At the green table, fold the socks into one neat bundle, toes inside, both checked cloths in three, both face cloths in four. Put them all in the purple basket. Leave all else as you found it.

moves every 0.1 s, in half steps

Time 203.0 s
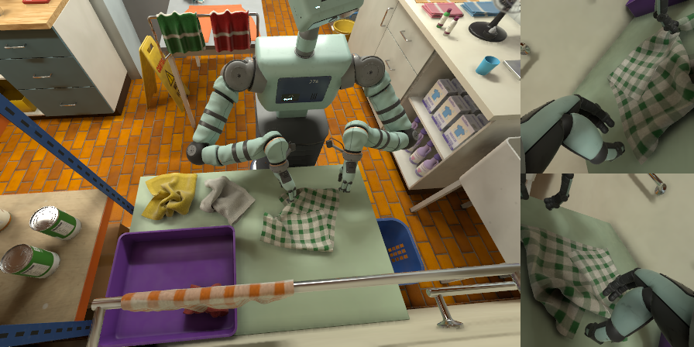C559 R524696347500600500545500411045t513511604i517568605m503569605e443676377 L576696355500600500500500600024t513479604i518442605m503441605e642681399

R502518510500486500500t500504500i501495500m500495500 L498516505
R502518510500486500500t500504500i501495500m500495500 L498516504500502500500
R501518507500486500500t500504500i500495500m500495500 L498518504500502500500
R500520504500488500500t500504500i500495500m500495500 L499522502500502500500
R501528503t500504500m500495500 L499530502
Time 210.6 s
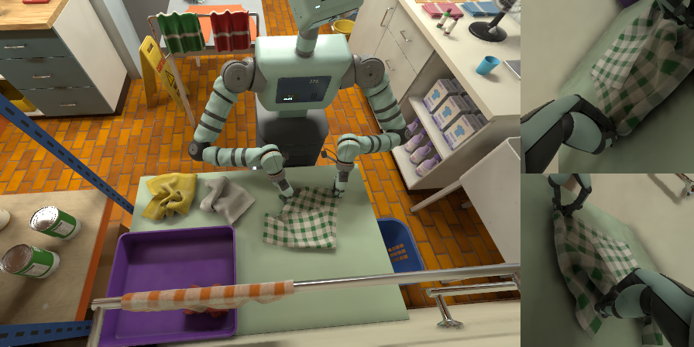C559 R524712349499600500557500418000t511541604i518539604m504540605e441685387 L575713356500600500503500600000t513463602i515452605m504453604e642688409

R502484501t502500499i500502500m500504500
R501490503t501495501i500503501m500502500
R498494504498506499500t501489501i500508501m500508501
R498498504496510498500t501492501i500503500m500503500
R499500506497510497500t501488501i501510502m499508501
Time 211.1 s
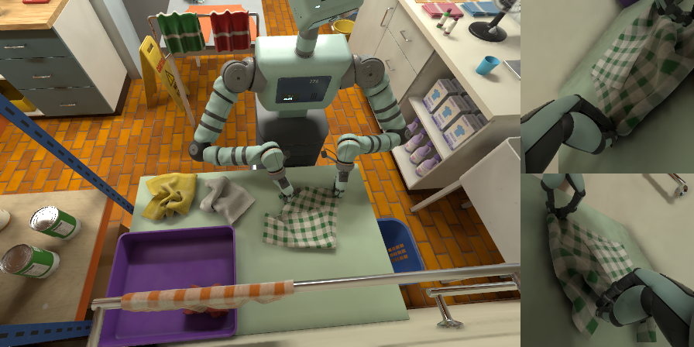C559 R524710349500600499553499415000t512534604i518545605m503546605e442685387 L575713356500600500503500600000t513463602i515452605m504453604e642688409

R499500508497510497500t500495500i500503500m500502500
R497498507496512498500t501493501i499506500m500506500
R497500507496512498500t501498500i499500498m500501499
R499500506496512498500t501494500i499506499m500506499
R499498506496510498500t500492500i500508500m500508500
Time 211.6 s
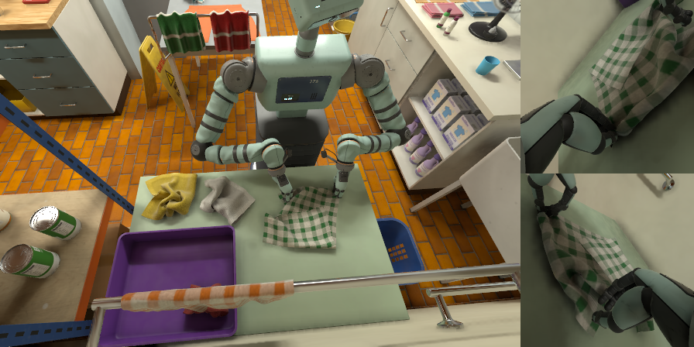C559 R524710351502600495544495410013t513526604i518552605m503553605e443688389 L575713356500600500503500600000t513463602i515452605m504453604e642688409

R498500504498506499500
R499504502
R499504502
R499504502
R499506502
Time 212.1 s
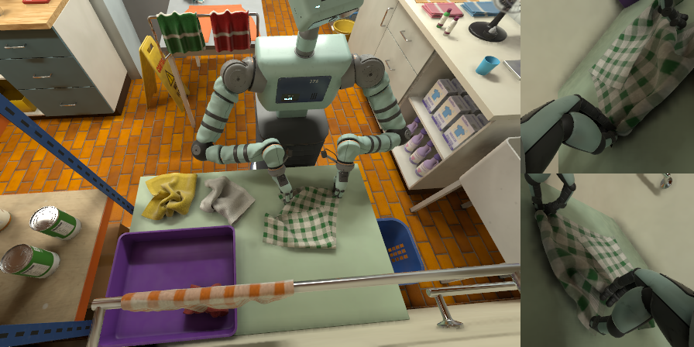C559 R524711351502600495542494409025t512520605i518558605m503559605e443689390 L575713356500600500503500600000t513463602i515452605m504453604e642688409

R499508502
R499510502
R502512501
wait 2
R499504502 L500500500
Rt501500500
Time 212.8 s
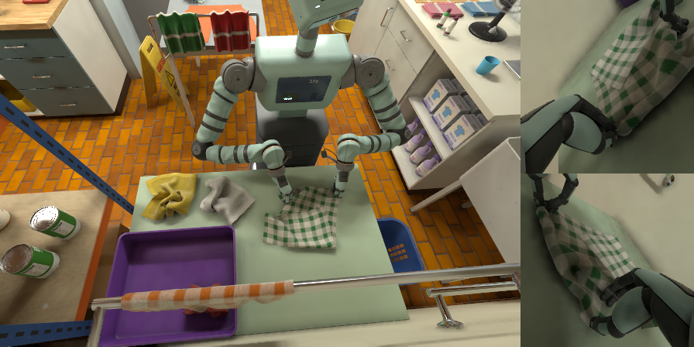C559 R524713351502600495542495409025t512520604i518558605m503559605e443690391 L575713356500600500503500600000t513463602i515452605m504453604e642688409

Rt501501500i500499500
Rt501505499i500496499m500498499
Rt501510498i499493498m500497499
Rt502515496i499490497m500495498
Rt502519494i499488496m500493498
Rt502517493i500489496m500493498
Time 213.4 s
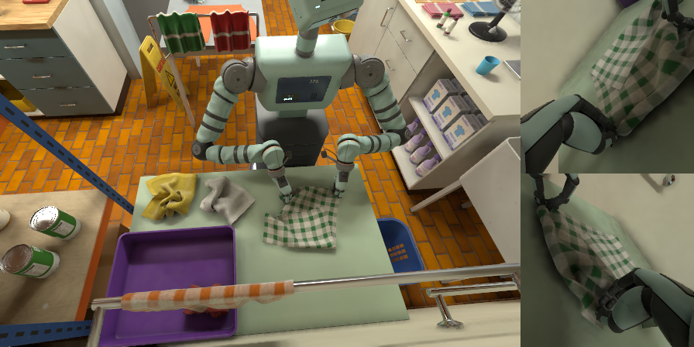C559 R524714351502600495542495409000t514537600i517546602m503552603e443690391 L575713356500600500503500600000t513463602i515452605m504453604e642688409

R499500502498500499500t501513495i500492497m500494499
Rt501508497
R501498503t501504499i500495499
Rt499488505i500506503m500503503
Rt500491504
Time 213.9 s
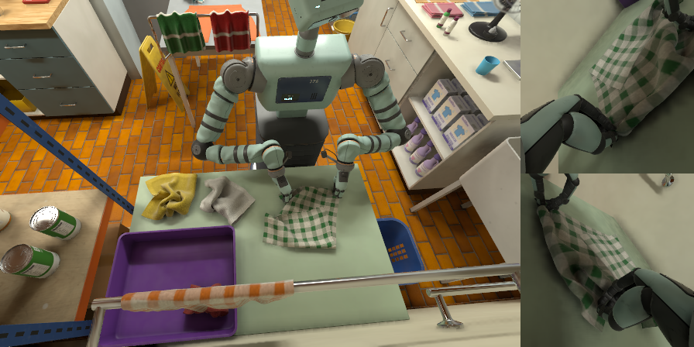C559 R524714351503600494542494409001t513535602i518549604m503549604e443690391 L575713356500600500503500600000t513463602i515452605m504453604e642688409

Rt500499501i500501500m500501501
R499500502498500499500t500497502i500498501m500498501
Rt500502500i500497500m500499500
Rt501510497i500493498m500496499
Rt502520491i499487494m501493496
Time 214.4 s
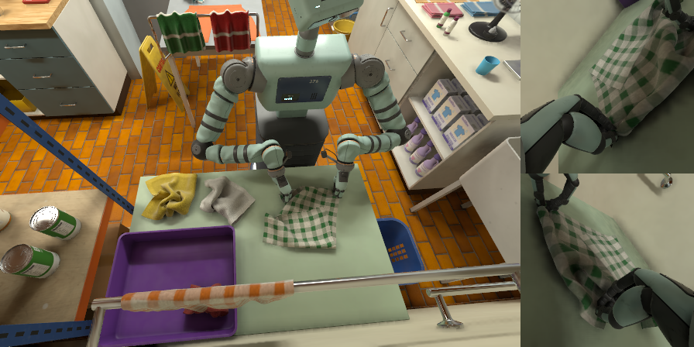C559 R524714351503600494542493410000t513538602i518546604m503547604e442690392 L575713356500600500503500600000t513463602i515452605m504453604e642688409

Rt502520490i499487494m501493496
Rt503517491i499487494m500494497
hold
Rt501492504i502502502m500503503
Rt501495504i502499502m500500503
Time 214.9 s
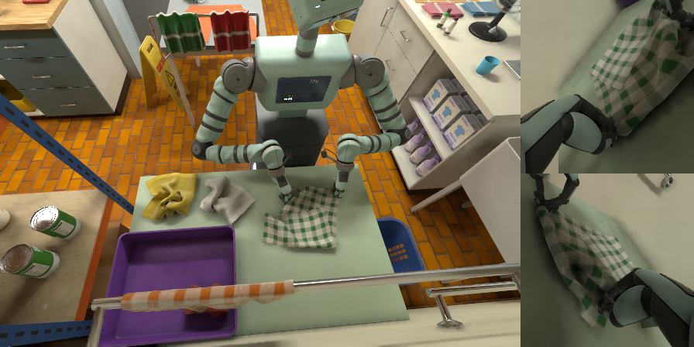C559 R524713351503600494542493409000t512538602i516547605m503545604e442690392 L575713356500600500503500600000t513463602i515452605m504453604e642688409

Rt501497503i502498501m500499502
Rt500501502i501495500m500496501
Rt500503501i500493499m500495500
Rt500504500m500494500
Rt501507498i499493498m500496499
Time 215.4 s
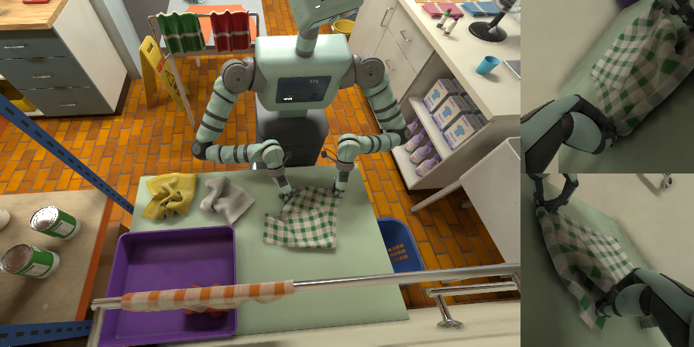C559 R524713351503600494542493410000t512537605i518544606m503540606e442690392 L575713356500600500503500600000t513463602i515452605m504453604e642688409

Rt502519493i498486495m501493497
Rt504529487i498480491m501491495
Rt505531484i498478489m501490494
hold
hold
hold
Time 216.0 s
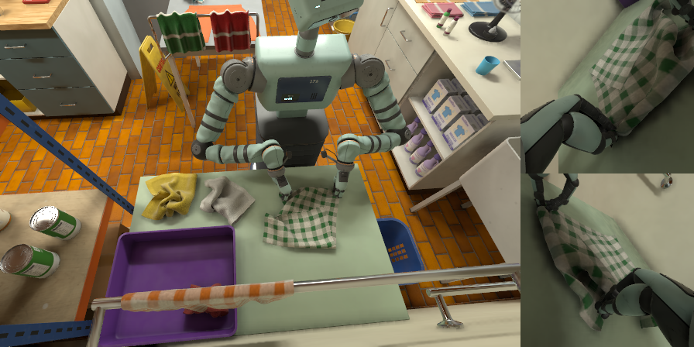C559 R524713351503600494542493410000t511541604i518541605m504538605e442690392 L575713356500600500503500600000t513463602i515452605m504453604e642688409

hold
R494500513
R490500522500498500500
R489502524502496501500
R491502525t505527486i497481490m501492495
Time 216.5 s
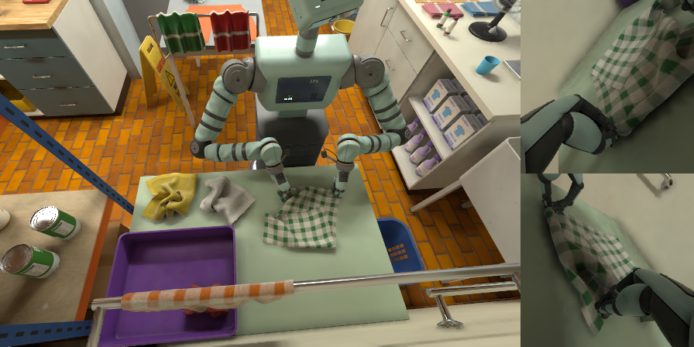C559 R522713354503600494543493410000t512541604i518541605m504538605e440690394 L575713356500600500503500600000t513463602i515452605m504453604e642688409

R493500521502498501500t504519491i498487494m501496497
R492500518502498501500t502508497i499494498m500499499
R493500516502498501500t501489501i500505500m500507500
R494500515502496501500t502496500i500501500m500503501
R495500511t502490500i499504500m500508501
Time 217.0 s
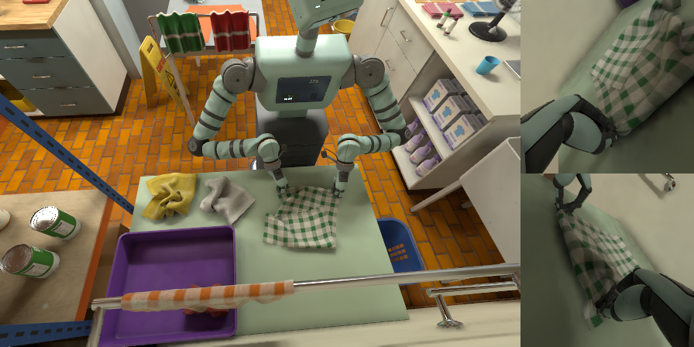C559 R520713359502600496546495411000t512538604i518543606m504541604e438690396 L575713356500600500503500600000t513463602i515452605m504453604e642688409

R496500509502498501500t501494500i500501499m500504501
R497500507502498501500t502490500i500503499m500506501
Rt502493500i500506501m500502500
R499490502500498500500t502488500i500509500m500508500
R499478502t501492500i500506500m500506500
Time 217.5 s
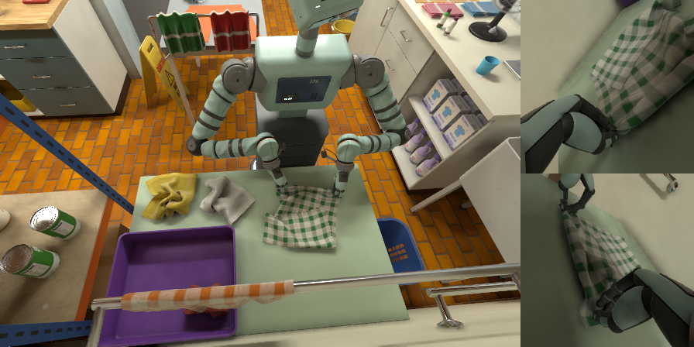C559 R520712360502600497547496412007t514527604i518547606m504548605e437689396 L575713356500600500503500600000t513463602i515452605m504453604e642688409

R500472500t500493500i500509499m500509500
R501470498t499500501i500505500m500504501
R501476498t499496501i500509500m500507500
R501484498t499499500i500504500m500503500
R502486496t499494500i500508500m500507500
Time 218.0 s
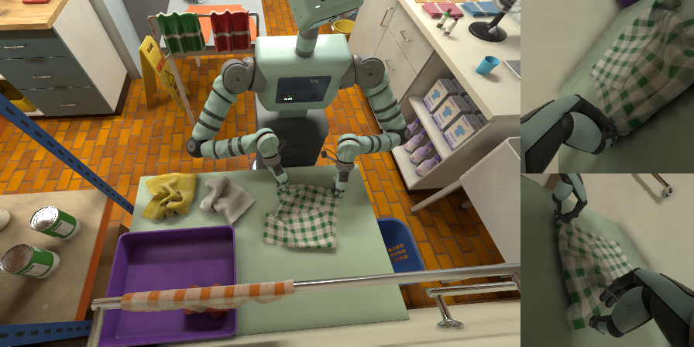C559 R520706360502600497548496412024t513521604i518557605m504558605e438687392 L575713356500600500503500600000t513463602i515452605m504453604e642688409

R502488495t500499500i500502500m500502500
R502490495t500494500i500506500m500506500
R501492494t500498500i500502500m500502500
R501494494t500492500i500507500m500507500
R502496495t500493500i500507500m500507500
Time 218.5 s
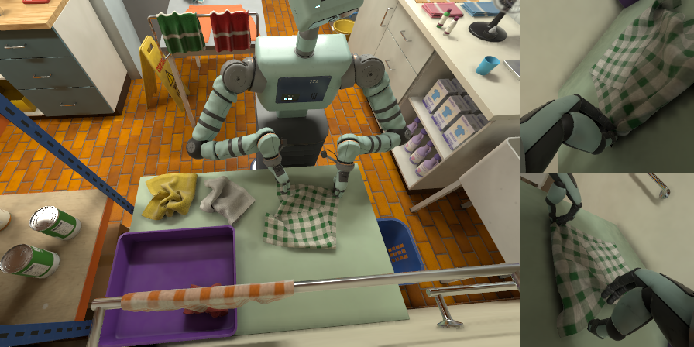C559 R520703357502600497547496412036t513515604i518564605m504564605e439686390 L575713356500600500503500600000t513463602i515452605m504453604e642688409

R502498496
hold
hold
hold
R506512507500510500500
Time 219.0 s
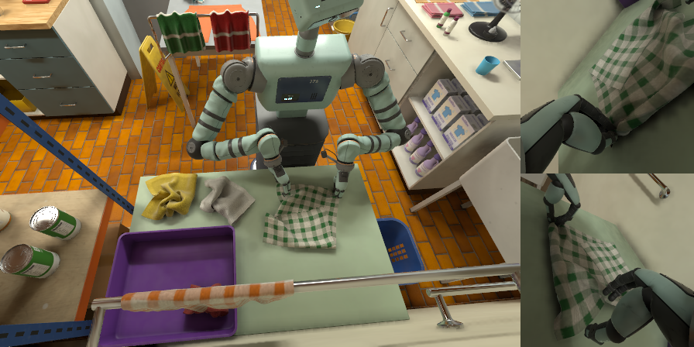C559 R521704357502600497546496412048t513510604i518570605m504570605e439686390 L575713356500600500503500600000t513463602i515452605m504453604e642688409

R511522509502518501500
R511524509502520501500
R509522509502520501500
R506518507500522500500e525520509
R504518506499520502500
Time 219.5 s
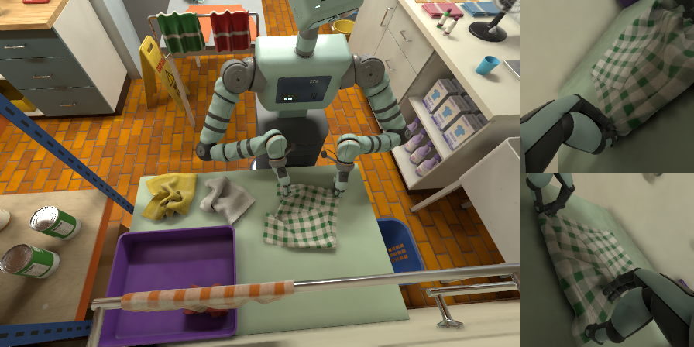C559 R523710359501600498528498404048t513509604i518570605m504570605e446692392 L575713356500600500503500600000t513463602i515452605m504453604e642688409

R502516505499512502500
R501512503500504500500
R499510502
R499508502
R499504502
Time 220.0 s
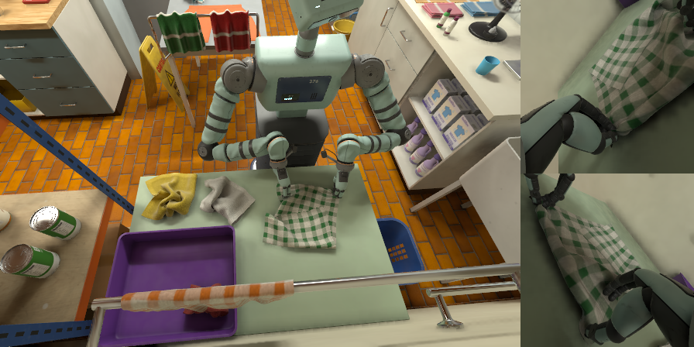C559 R523713359501600498524498403048t513509604i518570605m504570605e448694394 L575713356500600500503500600000t513463602i515452605m504453604e642688409

R499502502
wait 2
Rt500499500
Rt500503500i500499500m500499500
Rt500507500i500496500m500498500
Rt501515498i500491499m500495499
Rt501523496i499485498m500492499
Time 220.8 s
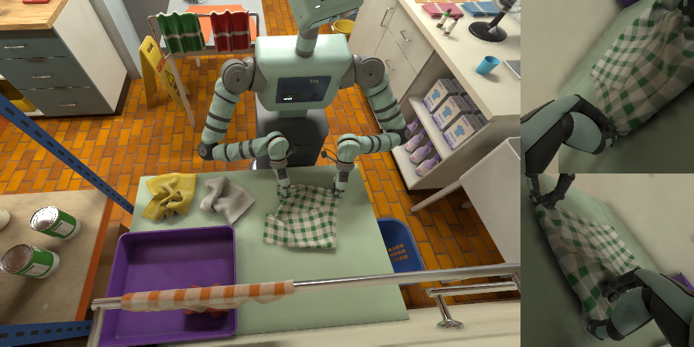C559 R523713359501600498525498403034t513519604i518563605m504566605e447694394 L575713356500600500503500600000t513463602i515452605m504453604e642688409

Rt502526493i499483497m500490498
R500500500498500499500t501517496m500491499
Rt500506499i500494499m500493499
R499498502t498481506i501510503m500502502
Rt498479506i501510503m500502502
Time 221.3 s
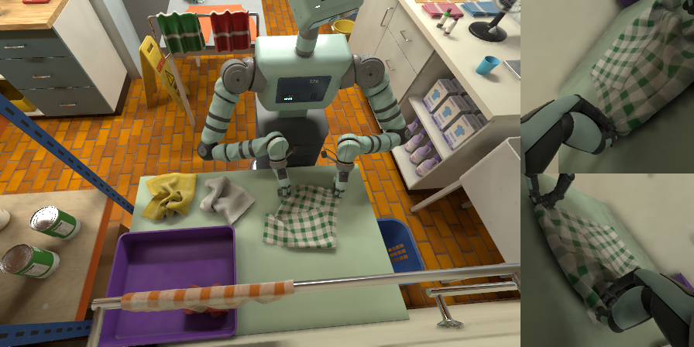C559 R523713359501600498525497403008t514534601i517552603m504557604e447694394 L575713356500600500503500600000t513463602i515452605m504453604e642688409

Rt499484503i501508502
Rt500496500i500499500m500498500
R501502503498500499500
Rt500502500
R499500502t501509498i500496499m500498499
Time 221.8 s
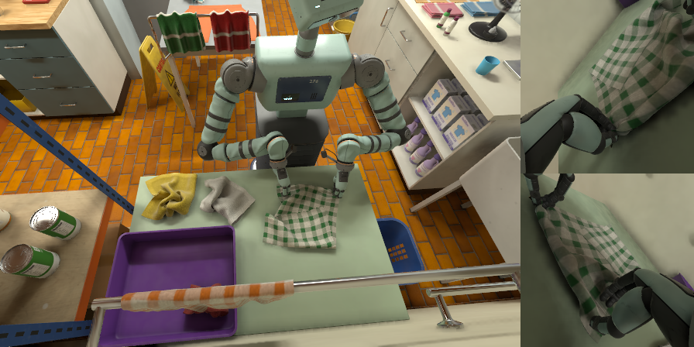C559 R523713359501600497524497403023t512521604i518557605m504557605e447694394 L575713356500600500503500600000t513463602i515452605m504453604e642688409

Rt502518495i500491497m500496498
Rt502523492i500487496m500493498
Rt500496502i500502501m500501501
Rt500497502i500500501m500499501
Rt500504499i499495499m500497500
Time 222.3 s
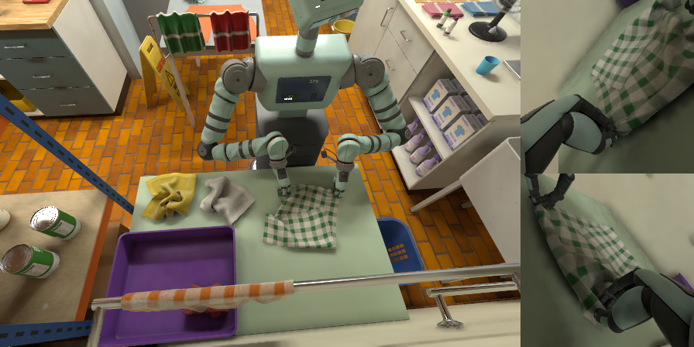C559 R523713359501600497524497403008t514532603i518551604m504554605e447694394 L575713356500600500503500600000t513463602i515452605m504453604e642688409

Rt499493502i500503501m500501501
Rm500502501
Rt499489503
hold
Rt500496501
Rt500500501i500499500m500499500
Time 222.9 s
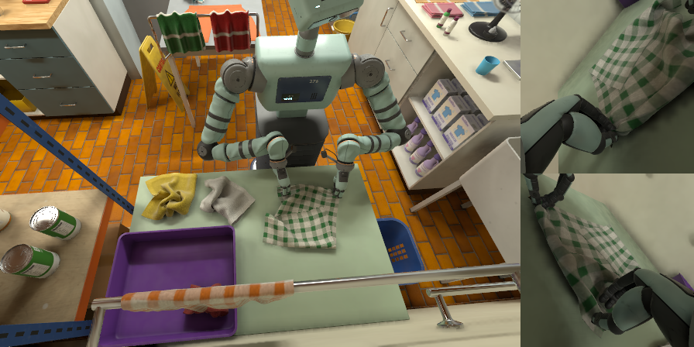C559 R523713359501600497524497403017t513525604i518554605m504555605e447694394 L575713356500600500503500600000t513463602i515452605m504453604e642688409

R500502504496500500500t500502500
R499504508494500499500t501507498i500496499m500497499
R499504508495500498500t500503500i500497500m500497500
Rt501504499i500498500m500499500
Rt501510497i500495498m500497499
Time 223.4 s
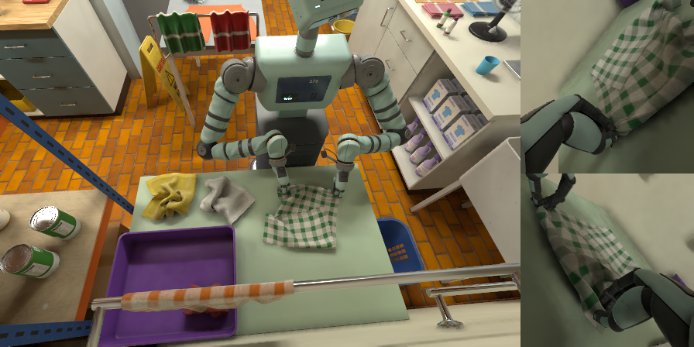C559 R523713360502600493524493403009t513530604i518551605m504552605e446695395 L575713356500600500503500600000t513463602i515452605m504453604e642688409

Rt502517493i499490496m500494497
Rt502517493i499489496m500494497
hold
Rt502517492i500488495m500496498
Rt503518490i500487494m500495498
Rt503519490i500486494m500494498
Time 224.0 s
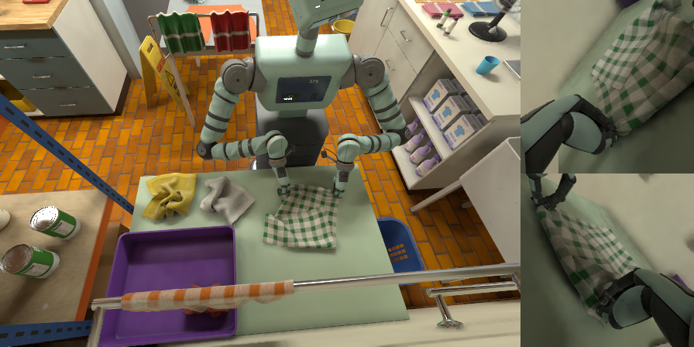C559 R523714360502600493524493403000t513537602i518548604m503547603e446695395 L575713356500600500503500600000t513463602i515452605m504453604e642688409

hold
hold
Rt503518491i497486494
Rt503518491i497486494m501494498
Ri498485494
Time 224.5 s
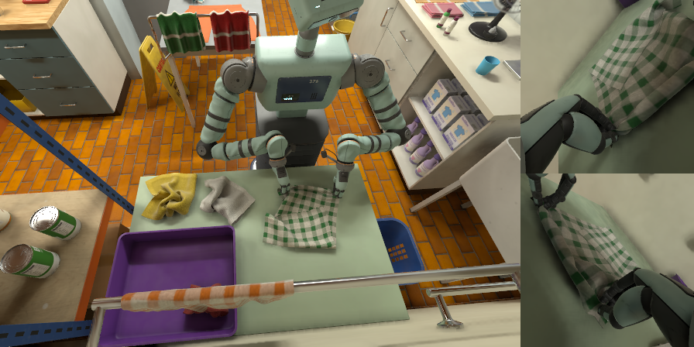C559 R523714360502600493524493403000t512539601i517548604m503547604e446695395 L575713356500600500503500600000t513463602i515452605m504453604e642688409

hold
Rt504519490
Ri498485493m500493497
Rt503520490
hold
Ri500484493
